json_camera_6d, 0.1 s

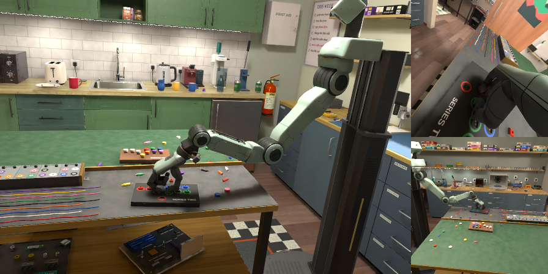R -159 215 1245, -6 95 30, -99 -4 -9, 9, tips 22 38 123, 23 79 130, 8 52 89, -13 49 80. Base. Camera 630, 7 -95 -31
{"arm": {"position": [-0.159, 0.215, 1.245], "rotation": [0.078, 0.308, -0.948, -0.995, -0.036, -0.094], "gripper": 0.009, "thumb": [0.022, 0.038, 0.123], "index": [0.023, 0.079, 0.130], "middle": [0.008, 0.052, 0.089], "ring": [-0.013, 0.049, 0.080]}, "base": [0.000, 0.000, 0.000]}

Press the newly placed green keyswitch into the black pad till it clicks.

{"arm": {"position": [-0.162, 0.236, 1.252], "rotation": [0.076, 0.317, -0.945, -0.996, -0.028, -0.089], "gripper": 0.013, "thumb": [0.023, 0.033, 0.131], "index": [0.023, 0.079, 0.130], "middle": [0.008, 0.052, 0.089], "ring": [-0.013, 0.049, 0.080]}, "base": [0.000, 0.000, 0.000]}
